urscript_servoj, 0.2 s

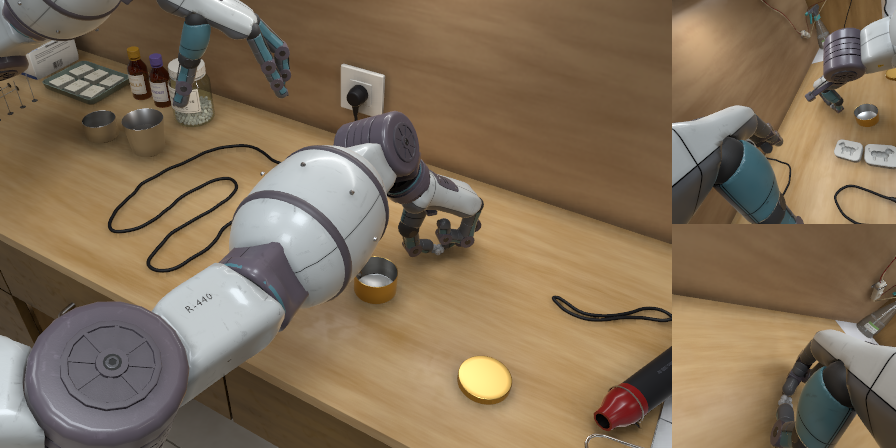R joints 104 5 -77 55 -141 65 -126, 974 121 9, 0 0 -100, 100 3 0, 5, tips 24 39 133, 27 73 136, 9 55 82. L joints 77 53 -25 122 51 -97 40, 702 302 223, 0 0 -100, -100 0 0, 119, tips 22 14 152, 30 -130 154, 6 -130 154. Torso joints 348. Camera 649 -553 691, 18 74 -65, 97 -24 0
servoj([1.8158, 0.0786, -1.3353, 0.9673, -2.4657, 1.1318, -2.1914]) # right
rq_move(245) # right
set_thumb([0.024, 0.039, 0.133]) # right
set_index([0.027, 0.073, 0.136]) # right
set_middle([0.009, 0.055, 0.082]) # right
servoj([1.3362, 0.9233, -0.4363, 2.1217, 0.8830, -1.6893, 0.6945]) # left
rq_move(0) # left
set_thumb([0.022, 0.014, 0.152]) # left
set_index([0.030, -0.130, 0.154]) # left
set_middle([0.006, -0.130, 0.154]) # left
set_torso([0.348])

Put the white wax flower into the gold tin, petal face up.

servoj([1.8350, 0.0929, -1.3285, 0.9953, -2.4433, 1.1499, -2.2122]) # right
rq_move(255) # right
set_thumb([0.024, 0.043, 0.132]) # right
set_index([0.027, 0.070, 0.134]) # right
set_middle([0.009, 0.054, 0.082]) # right
